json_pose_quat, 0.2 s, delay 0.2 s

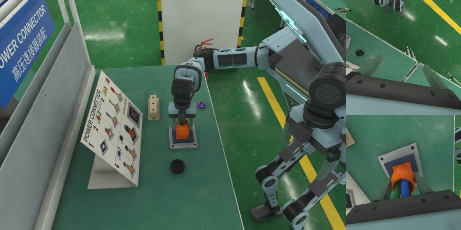R 525 -249 66, 0 0 -100, -91 42 0, 57. L 430 257 375, 0 0 -100, 0 100 0, 110. Base. Camera 866 545 898, -26 -70 -66, -92 38 -3
{"right": {"position": [0.525, -0.249, 0.066], "rotation": [0.000, 0.537, -0.843, 0.001], "gripper": 0.057}, "left": {"position": [0.430, 0.257, 0.375], "rotation": [0.000, 0.000, 1.000, -0.001], "gripper": 0.110}, "base": [0.000, 0.000, 0.000]}

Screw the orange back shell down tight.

{"right": {"position": [0.527, -0.250, 0.066], "rotation": [0.002, 0.623, -0.782, 0.002], "gripper": 0.072}, "left": {"position": [0.431, 0.257, 0.374]}}
